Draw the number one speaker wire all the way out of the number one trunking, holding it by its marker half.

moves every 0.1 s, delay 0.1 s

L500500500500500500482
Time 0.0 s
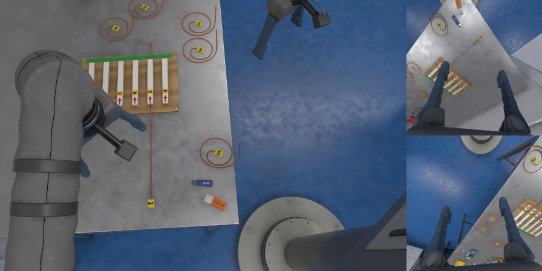C571 R544676381500600500426500433124e626621390 L452656304500600500426500433124e457608223

L501505504500503500500
L502511511500508500465
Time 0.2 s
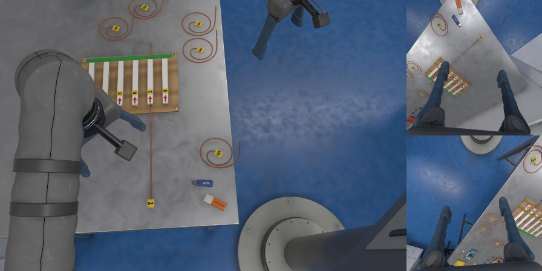C571 R544676381500600500426500433124e626621390 L452657304500600500425500433124e457609223

L503522521500512500500
L504532530500513500463
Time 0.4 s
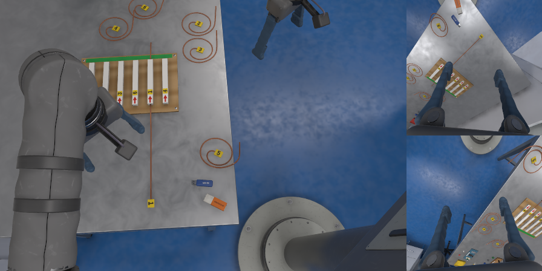C571 R544676381500600500426500433124e626621390 L452659306500600500422500437095e457609224

L505540536500514500500
L506545539500514500480
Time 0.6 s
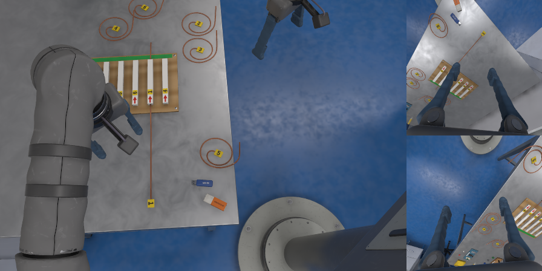C571 R544676381500600500426500433124e626621390 L453666314500600499416500445071e458615232

L507548541501514500500
L506550541501514501480
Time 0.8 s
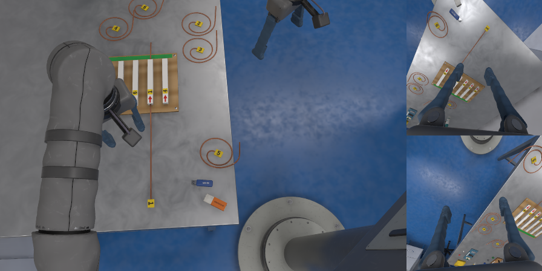C571 R544676381500600500426500433124e626621390 L454673319501600499413500451053e458617235

L506551539501514501500
L506551538501514501481
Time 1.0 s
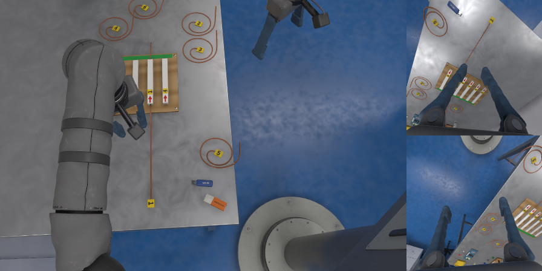C571 R544676381500600500426500433124e626621390 L455681326501600499409500458035e460623242

L506552536501514501500
L505553533501514501500
